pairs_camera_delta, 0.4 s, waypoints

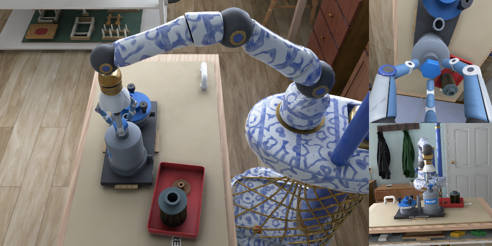R -196 -2 1058, 0 62 78, 96 22 -17, 53, tips 0 -34 146, 30 17 146, -30 17 146. Base. Camera 1874, 0 -62 -78

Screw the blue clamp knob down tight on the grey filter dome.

position x=+1 y=+2 z=+1 rotation rx=+0.1 ry=-18.1 rz=-22.9 grip=+1 thumb thumb_x=+0 thumb_y=+0 thumb_z=+0 index index_x=+0 index_y=+0 index_z=+0 middle middle_x=+0 middle_y=+0 middle_z=+0
